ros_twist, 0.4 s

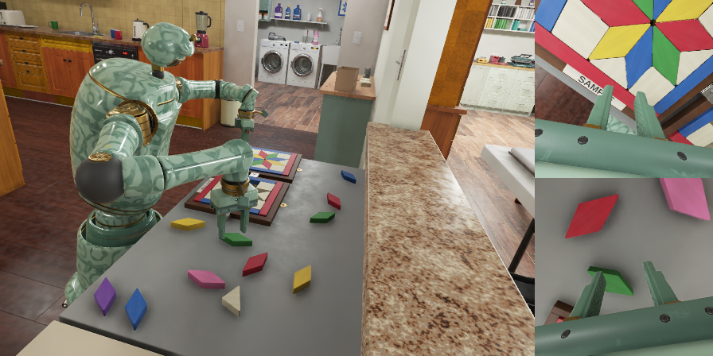R 429 -395 79, 0 1 -100, -88 -47 -1, 51. L 457 237 86, -1 -1 -100, 19 -98 1, 29. Base. Camera 434 -1143 592, 9 90 -43, 99 -6 8

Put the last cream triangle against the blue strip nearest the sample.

right_twist: {linear: {x: 0.007, y: -0.284, z: -0.009}, angular: {x: 0.00, y: 0.00, z: -0.82}}
right_gripper: {position: 0.051}
left_twist: {linear: {x: 0.000, y: 0.000, z: 0.000}, angular: {x: 0.00, y: 0.00, z: 0.00}}
left_gripper: {position: 0.029}
cmd_vel: {linear: {x: 0.000, y: 0.000}, angular: {z: 0.000}}
